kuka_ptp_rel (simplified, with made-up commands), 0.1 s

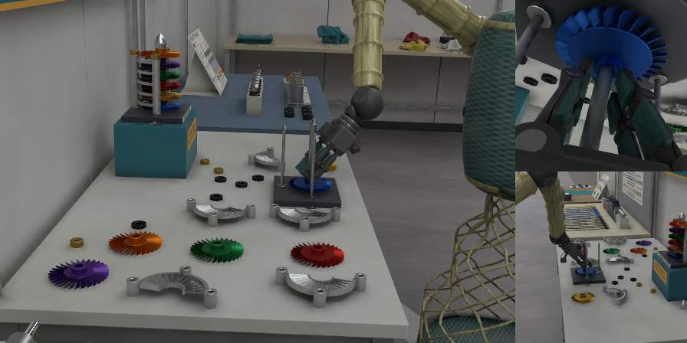R joints 126 -14 56 112 -120 -45 116, 579 340 67, 56 31 -77, -50 87 -1, 27. Torso joints 565. Base. Camera 263 1955 579, 26 -92 -30, -96 -28 3

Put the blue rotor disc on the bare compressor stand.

PTP_REL {A1 0.01, A2 -0.05, A3 0.06, A4 0.00, A5 0.09, A6 -0.06, A7 0.00}
GRIP(43.4)
